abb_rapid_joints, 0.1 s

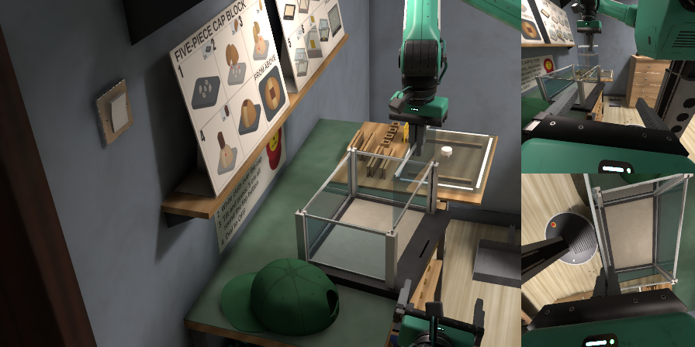R joints 112 26 -105 127 -78 74 17, 396 -50 1082, 0 0 -100, 98 -17 0, 3. L joints 37 97 -83 118 -1 67 -145, 300 330 1013, 0 -100 -5, -99 1 -16, 110. Torso joints 696. Base. Camera 250 1222 1810, 32 -79 -52, -94 -32 -9
T_ROB_R: MoveAbsJ [111.9,26.0,-105.5,127.0,-77.5,74.3,16.6], vmax, fine, tool0;
T_ROB_R: g_MoveTo 2.7;
T_ROB_L: MoveAbsJ [37.2,97.1,-83.2,118.0,-1.3,66.9,-144.6], vmax, fine, tool0;
T_ROB_L: g_MoveTo 110.0;
Set_torso [695.9];
Set_base [0.0,0.0,0.0];

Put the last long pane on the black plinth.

T_ROB_R: MoveAbsJ [111.4,25.8,-105.8,126.9,-78.2,74.0,16.8], vmax, fine, tool0;
T_ROB_R: g_MoveTo 0.0;
